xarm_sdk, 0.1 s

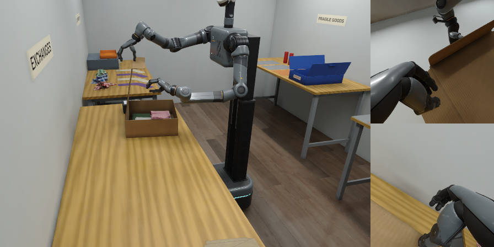R 737 -46 475, 3 1 -100, 99 -14 3, 68, tips 16 2 123, 27 87 125, 6 87 124, -16 87 121. L 634 215 345, 81 -40 -42, -38 18 -91, 14, tips 17 -32 123, 25 -62 125, 6 -62 125, -14 -63 121. Base. Camera 899 1868 860, -26 -87 -41, -96 28 1
right.set_servo_cartesian([736.8, -46.4, 475.3, 178.3, -0.7, 81.9])
right.set_gripper_position(603)
right.move_thumb(16.2, 2.1, 123.1)
right.move_index(27.2, 86.6, 124.5)
right.move_middle(5.6, 86.9, 124.5)
right.move_ring(-16.2, 87.3, 121.0)
left.set_servo_cartesian([633.9, 214.6, 344.6, -115.0, -0.2, -116.4])
left.set_gripper_position(121)
left.move_thumb(17.1, -32.0, 123.4)
left.move_index(24.9, -62.1, 124.8)
left.move_middle(5.6, -62.2, 124.6)
left.move_ring(-14.0, -62.6, 121.3)
base.move(0.0, 0.0, 0.0)

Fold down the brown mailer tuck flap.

right.set_servo_cartesian([738.8, -46.9, 462.3, 178.2, -0.5, 81.9])
right.set_gripper_position(480)
right.move_thumb(16.8, 6.1, 123.6)
right.move_index(27.3, 86.3, 124.5)
right.move_middle(5.6, 86.5, 124.8)
right.move_ring(-16.4, 86.8, 121.0)
left.set_servo_cartesian([636.0, 214.3, 343.3, -115.2, -0.3, -116.4])
left.set_gripper_position(119)
left.move_thumb(17.2, -31.9, 123.4)
left.move_index(24.7, -62.1, 124.2)
left.move_middle(5.6, -61.9, 124.8)
left.move_ring(-14.2, -62.4, 121.2)
